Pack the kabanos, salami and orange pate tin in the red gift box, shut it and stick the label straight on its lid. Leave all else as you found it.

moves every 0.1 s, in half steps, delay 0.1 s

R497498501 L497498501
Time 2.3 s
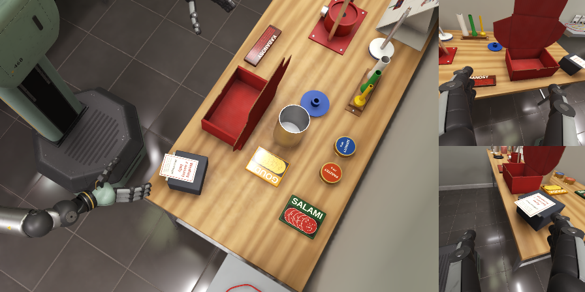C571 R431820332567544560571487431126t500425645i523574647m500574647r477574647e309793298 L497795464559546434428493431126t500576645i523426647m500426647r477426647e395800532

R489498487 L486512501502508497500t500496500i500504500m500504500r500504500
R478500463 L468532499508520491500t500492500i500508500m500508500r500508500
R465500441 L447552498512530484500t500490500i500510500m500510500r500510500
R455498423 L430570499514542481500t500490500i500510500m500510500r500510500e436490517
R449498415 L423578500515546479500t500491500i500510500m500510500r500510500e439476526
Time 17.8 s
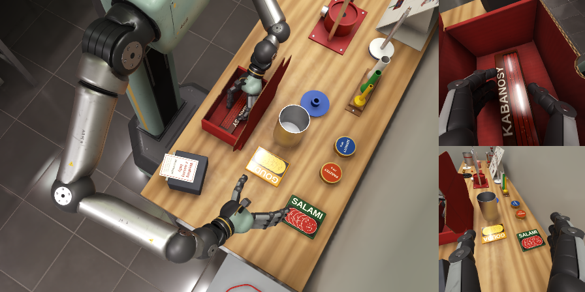C571 R531781306568544558569487429126t500425645i523574647m500574647r477574647e416739301 L519838396462569439433525570062t500539644i523463647m500459647r477460647e522779511

Lt500515500
L494506506t500515500
Lt500514500
Lt500514500
hold
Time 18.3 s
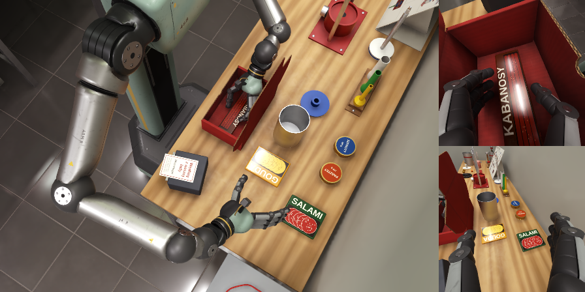C571 R531781307568544558569487429126t500425645i523574647m500574647r477574647e416739301 L519838396462569439433524570066t500544644i523461646m500460646r477460647e523779511

Lt500514500
R507508504495506504500t500503500i500497500m500497500r500497500 L493494507
R522530506488514509500t500504502i500498501m500498501r500498501 L493472507
R538552511482526515500t500517505i500492503m500492503r500492503 L498442503t500507500
R551566512476536520500t500501500i500498500m500498500r500498500 L502420501t500493500
R561572511472544523500t500508502i500496501m500496501r500496501 L502412504494494499500t500497500i500492500m500492500r500492500
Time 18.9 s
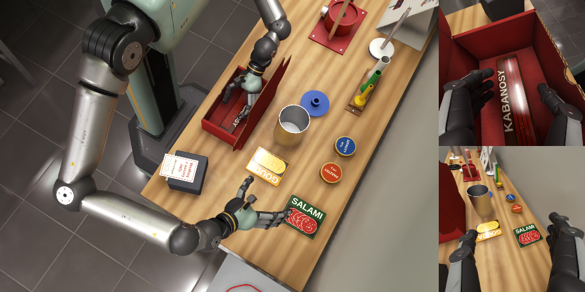C571 R537789307571555543559485421118t500433648i523569648m500569648r477569648e417745304 L518830397462570439433524570078t500556645i523461646m500460646r477460647e525777513

R565570509473550521500t500518503i500491502m500491502r500491502 L502418508487486499500t500501500i500488500m500489500r500489500
R565566509480550518500t500496498i500503499m500503499r500503499 L506434525478476501500t500508500i500486500m500487500r500487500
R561556507488546516500t500503500i500498500m500498500r500498500 L514456546473468502500t500509500i500489500m500489500r500489500e427446603
R560550506493544515500t500487495i500506497m500506497r500506497 L521470562469464500500t500506500i500493500
R565550505498548518500 L530480577467462501500t500502500
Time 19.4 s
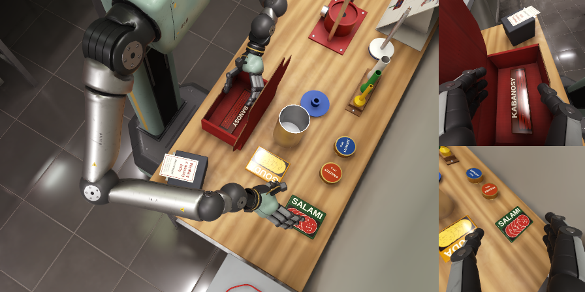C571 R556809307568573498521478405112t500436648i523566648m500566648r477566648e432761312 L522811405478556420419536547097t500559645i523445647m500445647r477445647e512766534

R570548501506550520500 L542488589468464502500t500499500
R568544497514552523500 L552494600468464502500
R560536494520554529500 L562496606470464503500
R545520492524552533500t500499500e643508557 L568498607470466503500
R530508490529548537500e647498571 L574500601472470504500
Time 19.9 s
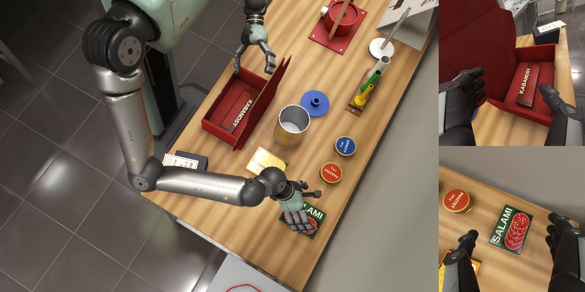C571 R571820305547587483482491402123t500429645i523570646m500570646r477570646e464768324 L535808427502533406409540512097t500558645i523444647m500444647r477443647e493745550

R514506492530542539500e644482574 L583500591474470505500
R506508494529534544500e635458559 L595496575474472508500
R503510499525524543500e612438528 L577494550481478507500
R501512503518516537500 L535496519491490504500
R497508498509510524500 L505498503
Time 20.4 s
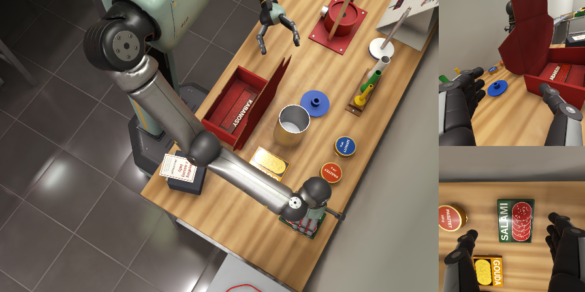C571 R574823304508600498452502412124t500428645i523570646m500570646r477570646e496757335 L557807447523514404407533483097t500558645i523443647m500444647r477443647e489746549

R493502496503504511500
hold
hold
hold
hold
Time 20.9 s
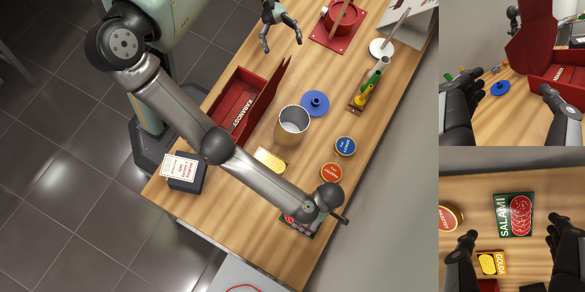C571 R573824303500600500449500414124t500428645i523570646m500570646r477570646e498754334 L557807447523513404407533482097t500558645i523444647m500444647r477443647e489746549

hold
R498498499 L495498497
hold
hold
hold
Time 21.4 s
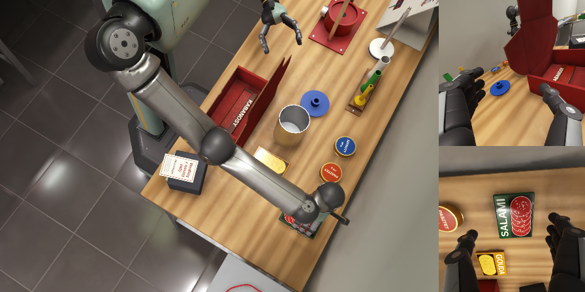C571 R574824303500600500449500414124t500428645i523570646m500570646r477570646e498754334 L557807446523513404407533482097t500558645i523444647m500444647r477443647e488746549

R495514497
R493532496500502500500
R490550494
R491556492
R493550493
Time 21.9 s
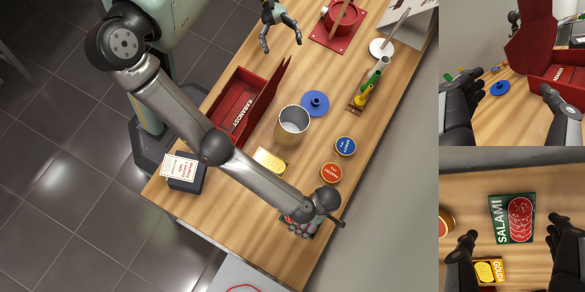C571 R572835302500600500448500414124t500428645i523570646m500570646r477570646e497754333 L557807446523513404407533482097t500558645i523444647m500444647r477443647e488746549

R495542497
R497534498
R496528500
R497516501
hold
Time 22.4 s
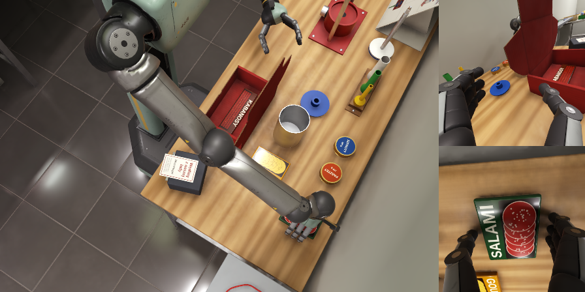C571 R572843301500600500448500414124t500428645i523571646m500570646r477570646e498753333 L557807446523513404407533482097t500558645i523444647m500444647r477443647e488746549

hold
Rt500502500i500497501m500497501r500497501
Rt500506500i500494500m500494500r500494500
Rt500509500i500490500m500490500r500490500
Rt500511500i500488500m500488500r500488500
Rt500511500i500488500m500488500r500488500
Ri500493500m500494500r500494500
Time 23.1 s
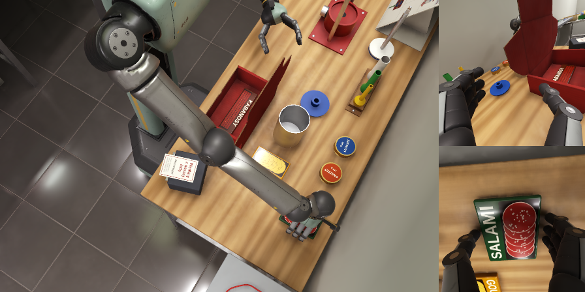C571 R572842301500600500448500414107t500436645i523561646m500561646r477561646e498753333 L557807446523513404407533482097t500558645i523444647m500444647r477443647e488746549

Rt500507501i500494501m500494501r500494501
Rt500498501i500497501m500497501r500497501
Rt500504502i500492501m500492501r500492501
Rt500511502i500490501m500490501r500490501
R496504502t500513502i500490501m500490501r500490501
